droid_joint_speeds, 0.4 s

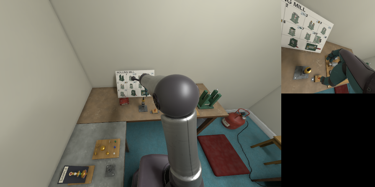R joints -40 27 -20 95 -28 34 63, 584 172 1064, 0 0 -100, 95 -31 0, 60, tips 15 9 124, 24 84 125, 7 85 125, -10 40 66, -21 39 60. Torso joints 724. Base. Camera 23 165 1612, 70 9 -71, 13 -99 0

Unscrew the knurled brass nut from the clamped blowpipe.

[-0.03, 0.09, 0.03, -0.14, 0.03, 0.10, 0.03, 0.37, 0.000, 0.000, 0.000, 0.000, 0.000, 0.000, 0.000, 0.000, 0.000, 0.000, 0.000, 0.000, 0.000, 0.000, 0.000, 0.000, 0.000, 0.000, 0.000]
